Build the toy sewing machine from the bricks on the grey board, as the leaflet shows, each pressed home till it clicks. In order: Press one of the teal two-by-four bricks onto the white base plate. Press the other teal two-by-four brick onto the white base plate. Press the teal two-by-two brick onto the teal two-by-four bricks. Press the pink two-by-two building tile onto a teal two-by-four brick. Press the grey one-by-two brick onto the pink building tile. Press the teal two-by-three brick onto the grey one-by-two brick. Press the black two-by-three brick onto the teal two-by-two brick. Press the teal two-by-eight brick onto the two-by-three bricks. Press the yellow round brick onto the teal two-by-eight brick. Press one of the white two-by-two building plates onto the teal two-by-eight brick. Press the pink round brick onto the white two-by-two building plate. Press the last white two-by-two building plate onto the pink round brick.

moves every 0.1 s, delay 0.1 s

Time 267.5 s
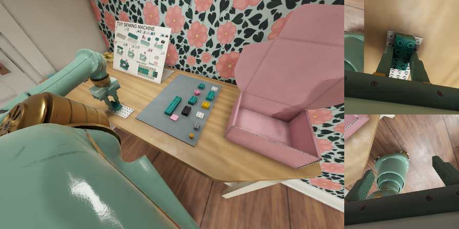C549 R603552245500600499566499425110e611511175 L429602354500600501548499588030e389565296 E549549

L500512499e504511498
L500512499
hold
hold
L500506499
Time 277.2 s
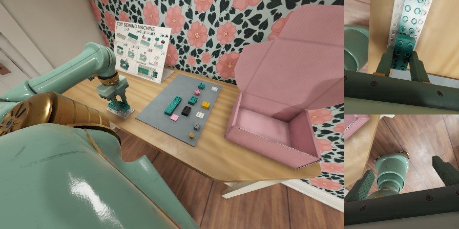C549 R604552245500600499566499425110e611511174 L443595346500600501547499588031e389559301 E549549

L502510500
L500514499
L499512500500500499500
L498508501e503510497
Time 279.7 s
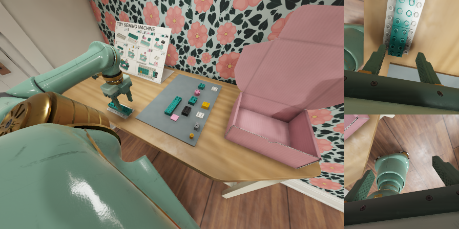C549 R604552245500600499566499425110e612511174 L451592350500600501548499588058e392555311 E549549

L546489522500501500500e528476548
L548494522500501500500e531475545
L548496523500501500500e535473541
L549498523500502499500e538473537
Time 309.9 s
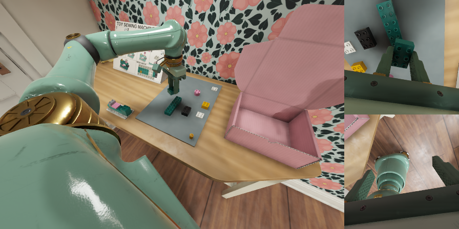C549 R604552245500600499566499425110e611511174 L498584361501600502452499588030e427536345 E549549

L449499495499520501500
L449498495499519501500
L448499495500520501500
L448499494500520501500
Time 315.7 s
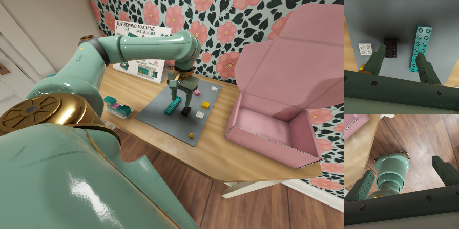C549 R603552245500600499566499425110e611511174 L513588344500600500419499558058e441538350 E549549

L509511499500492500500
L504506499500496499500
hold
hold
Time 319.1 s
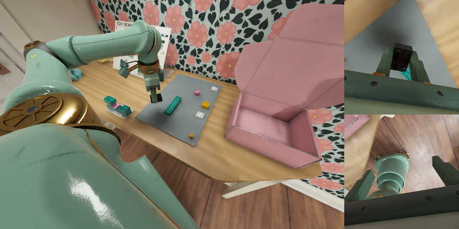C549 R603552245500600499566499425110e611511174 L479581343500600501483499599030e406537331 E549549

L466498500499519500500
L465499500500519501500
L465499500501519501500
L466501499500519501500e478509470
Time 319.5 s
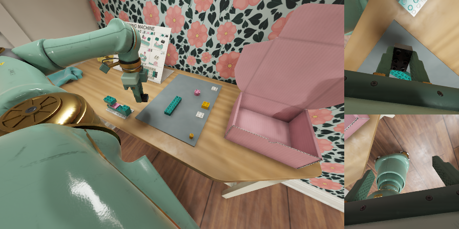C549 R603552245500600499566499425110e611511174 L464581344500600501511499599030e395538318 E549549

L466503499500519500500e482514470
L467506500500519500500
L474511500500517501500
L482515500500514501500
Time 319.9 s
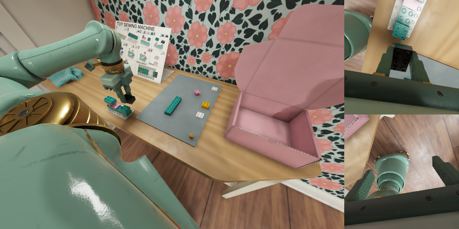C549 R604552245500600499566499425110e612511174 L450583344501600501538499592030e388544307 E549549

L490517501500509501500
L496516500500504500500
L499510499
hold
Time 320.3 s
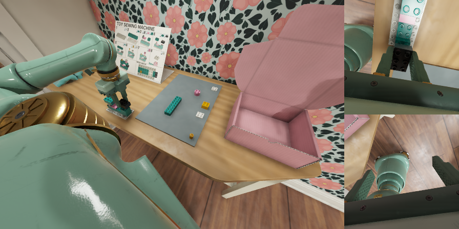C549 R604552245500600499566499425110e611511174 L446590344500600500549500587030e387548303 E549549

L501500500
hold
L500500500
L500502500501499500500
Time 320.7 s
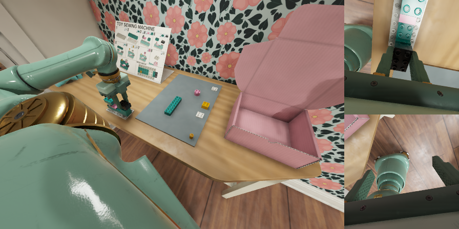C549 R604552245500600499566499425110e611511174 L447591344500600500549500587030e387548303 E549549

L501505500501498501500e502505502
L501506500500498501500
L500505500
L500506499
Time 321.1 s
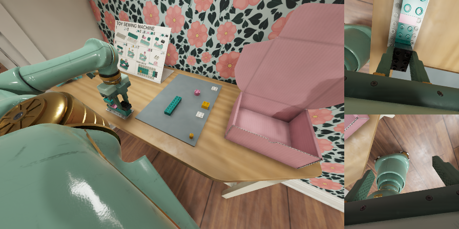C549 R603552244500600499566499425110e611510174 L447592344499600501547500588030e387548304 E549549

L500509499
L500510499
hold
hold
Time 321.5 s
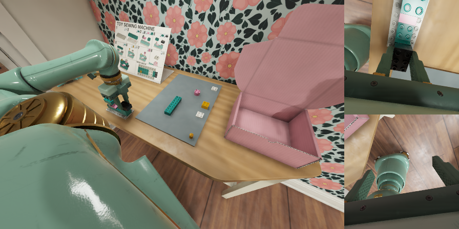C549 R603552245500600499566499425110e611511175 L447592344499600501547499588031e387549304 E549549

hold
L499503499
L499497499
hold
L500498499500500499500
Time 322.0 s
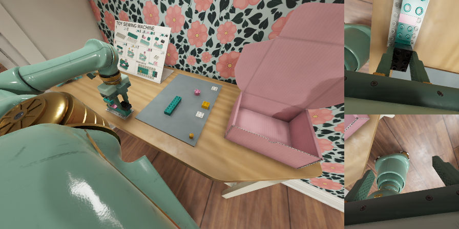C549 R603552244500600499566499425110e611510174 L447592343499600501547500588031e387548303 E549549

L500502499
L499504500
L499506500
L500508500
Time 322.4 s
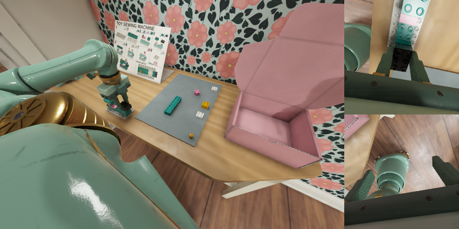C549 R603552245500600499566499425110e611510174 L447593343500600501547499588031e387548303 E549549

L500509500
Le501506500
hold
hold
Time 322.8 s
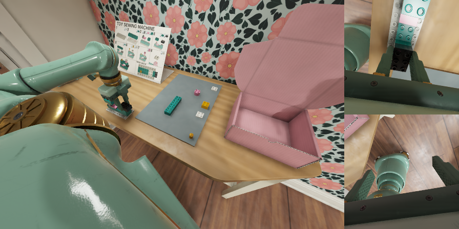C549 R603552245500600499566499425110e611511175 L447594344500600501547499588031e387550303 E549549

L499504500
L499502500499501500510
L500501500
L500500500500500500511
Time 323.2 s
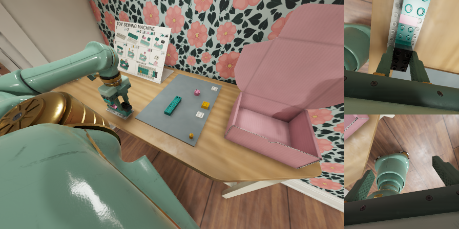C549 R603552245500600499566499425110e611511174 L447594344500600501547499588041e387550303 E549549

hold
L499497499500500500513
L500489499500499500500
L501480500500496500500
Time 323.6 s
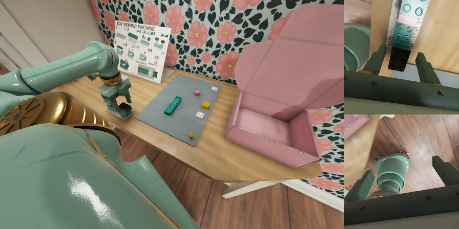C549 R603552245500600499566499425110e611511174 L447593344500600501547499588058e387548303 E549549

L506477501500491500500
L513479503499485500500e507485518
L519485504499482500500e509487522
L523491505500481500500e512488524
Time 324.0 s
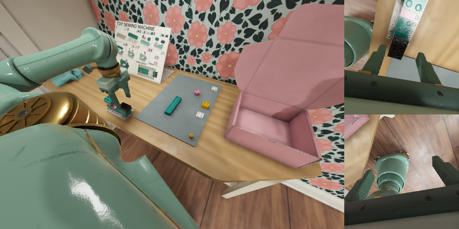C549 R603552245500600499566499425110e611510174 L451584344500600501532499595058e390542310 E549549

L525495504500481500500e514490525
L526498504500481500500e516493525
L525499505500482500500
L525500505500482500500
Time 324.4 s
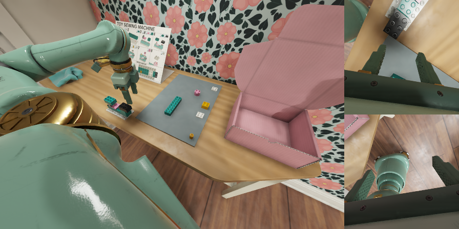C549 R603552245500600499566499425110e611511174 L460582346500600500507500600058e395539318 E549549

L526501505500482500500
L526502504500482500500
L525502504500481499500
L525502505501481499500
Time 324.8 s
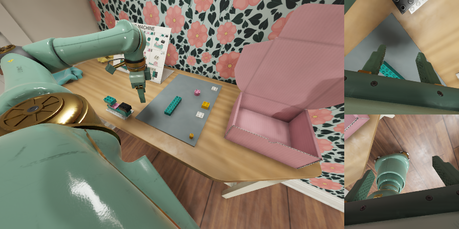C549 R603552245500600499566499425110e611511174 L473583348499600500477500597058e405537330 E549549

L525503505501482500500
L525503505500482500500
L525503504500482500500
L525504504500481500500
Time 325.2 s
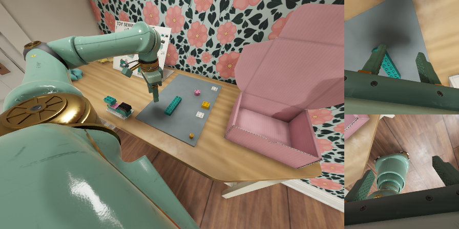C549 R603552245500600499566499425110e611511174 L484584351499600500451500587058e415538338 E549549

L525505505500481499500
L525505505501482499500
L525506504501482500500
L524508504500482500500e522499511
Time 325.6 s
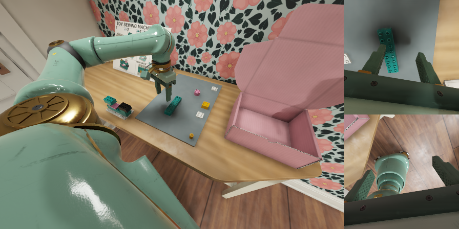C549 R603552245500600499566499425110e611511174 L495586353500600500429500570058e425539344 E549549

L520510504500484499500
L515510503500486499500
L509510501500489500500
L505508500501493500500
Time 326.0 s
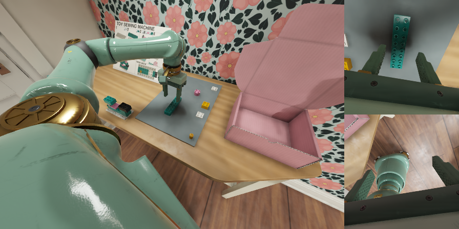C549 R603552245500600499566499425110e611511174 L503591354500600499414500552058e431540347 E549549

L502504500501496499500
L500501500500499499500
hold
hold
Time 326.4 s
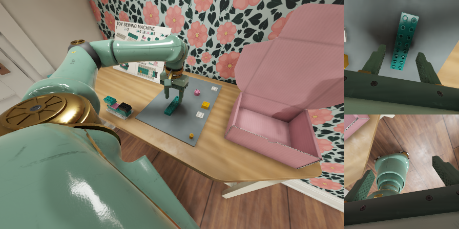C549 R603552245500600499566499425110e611511174 L504592355500600500412500548058e431540347 E549549

L499509499501500500488
L499518499
L499521499
L499519500
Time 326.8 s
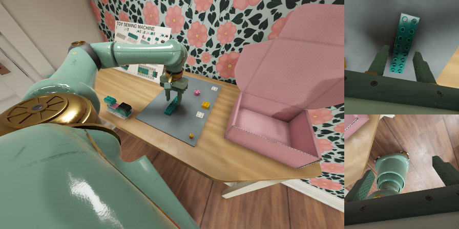C549 R603552245500600499566499425110e611511174 L503596355500600501412500548046e431541347 E549549

L499513500
L500506500
L500501499
hold
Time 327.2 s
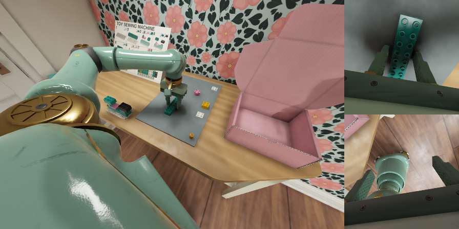C549 R603552245500600499566499425110e611511174 L503602355500600501412500548046e431543347 E549549

hold
L499499500500500500474
hold
hold
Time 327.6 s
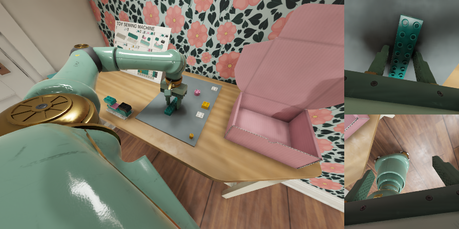C549 R603552245500600499566499425110e611511174 L503602354500600501412500548030e431543347 E549549

L500500500
hold
hold
L500489499500502500500
L499478499500504500500
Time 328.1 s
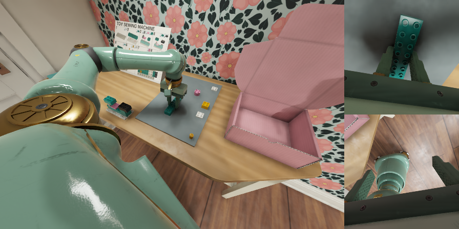C549 R603552245500600499566499425110e611511174 L503601354500600501413500549030e431543347 E549549

L494472500500509500500
L489472499500515500500
L482475498500519500500
L477479498500519501500
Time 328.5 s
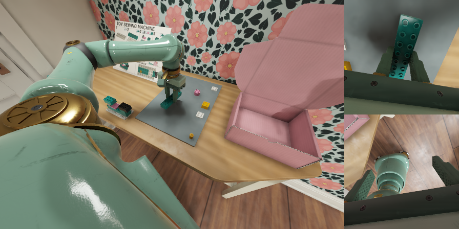C549 R603552245500600499566499425110e611511174 L499589354501600501424500565030e426540345 E549549

L473483498500518501500
L470487498500519501500
L469490497500519500500
L469492497499518500500
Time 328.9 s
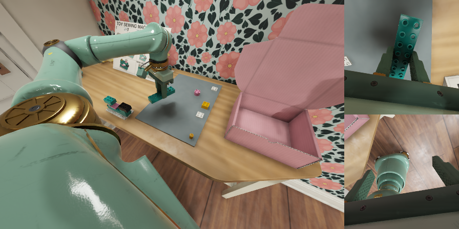C549 R603552245500600499566499425110e611511174 L487583353501600501445499583030e416538339 E549549

L468494497499518501500
L468495497500519501500
L468495498500519500500
L468496497500518500500
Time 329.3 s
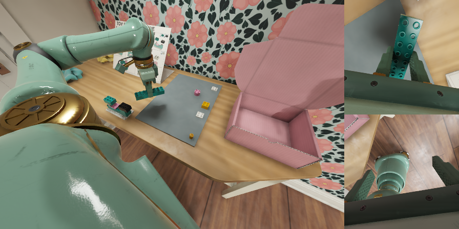C549 R603552245500600499566499425110e611511174 L473581352501600501470499595030e404537330 E549549

L468496497500518501500
L468496497500518501500
L468497498500518500500e481505475
L468498498500518500500e484509476
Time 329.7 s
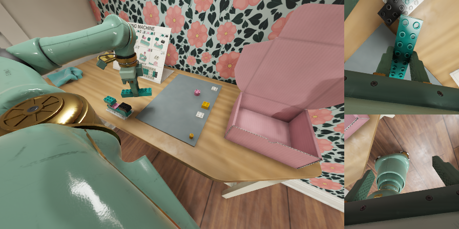C549 R603552245500600499566499425110e611511174 L461580351500600501493499600030e397537322 E549549

L468498498500519501500
L468499497500519501500
L469501497500518500500
L469504497500518500500
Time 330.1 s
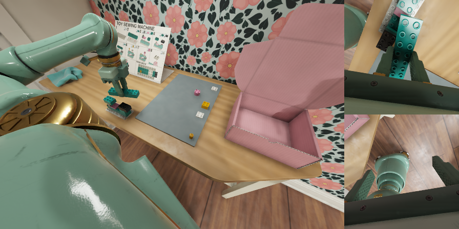C549 R603552245500600499566499425110e611511174 L446580350501600501524499597030e389541308 E549549

L473507498500516501500e491515479
L479510498500514501500e496517486
L488511499500511501500
L494510499500507500500
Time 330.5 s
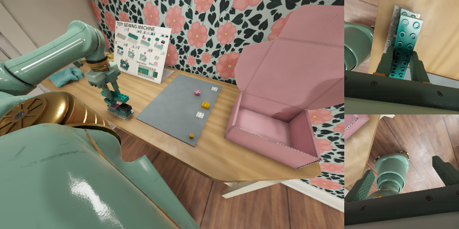C549 R604553245500600499566499425110e612511174 L437585350500600501544499590030e387549301 E549549

L498506500500504500500
hold
hold
hold
L499503498501501500500
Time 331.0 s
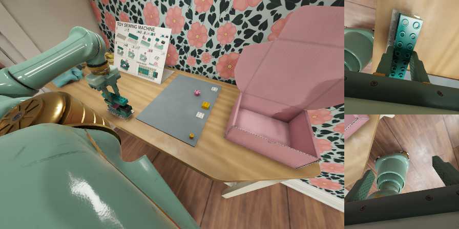C549 R604553245500600499566499425110e612511174 L436586350500600501547500588030e386550300 E549549

L499506497
L499506498
L499504499
L500504500
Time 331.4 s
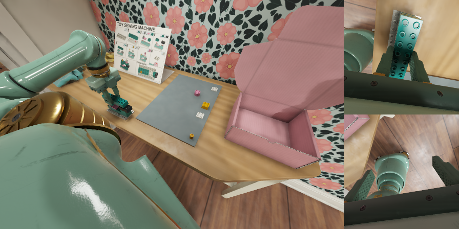C549 R604553245500600499566499425110e612511174 L436589349500600501548499588031e386552299 E549549

L500507500500501500500
L500511500
L500514500
L500514500
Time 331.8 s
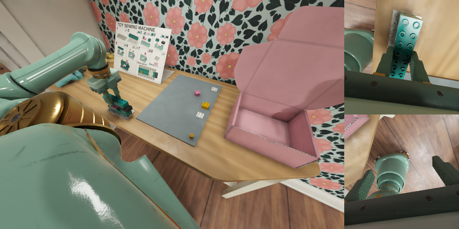C549 R604553245500600499566499425110e612511175 L436590350500600502548498587031e386553299 E549549

hold
hold
L500507500
L500502500499500499510e500504499
L500500499
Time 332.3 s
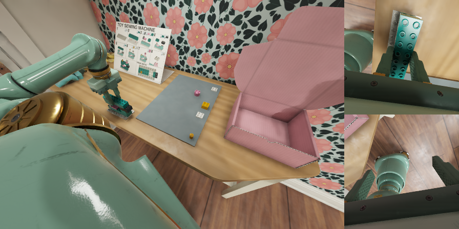C549 R604553245500600499566499425110e612511175 L436590350500600502549499587031e386552299 E549549

L500500499500500500505
L500500499500500500500
L500497500500500500508
L500487500
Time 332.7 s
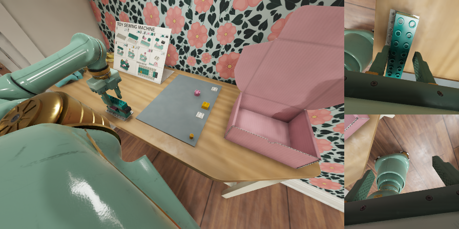C549 R604553245500600499566499425110e612511174 L436590349500600501549499587053e386552299 E549549

L503477499
L518474498e504481517
L534477496499500500489e510482529
L546486495
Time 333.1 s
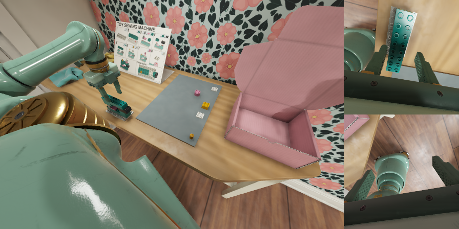C549 R604552245500600499566499425110e612511174 L441580348500600502548499587053e388544306 E549549

L550495494
L551502492
L551505491
L550506490
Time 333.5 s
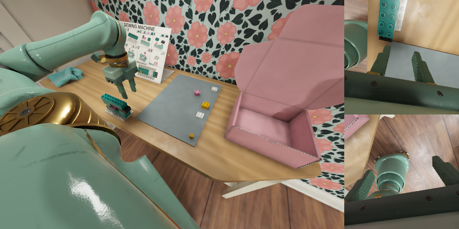C549 R604552245500600499566499425110e611511174 L462578346499600501549500587042e398539323 E549549

L550506487
L549506482
L548506479
L545506475
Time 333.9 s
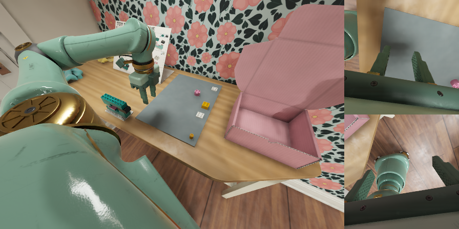C549 R604552245500600499566499425110e611511174 L483581339500600501548500587042e415537338 E549549

L543506472
L542506469e549497524
L540506467499499500500e553494520
L539507466
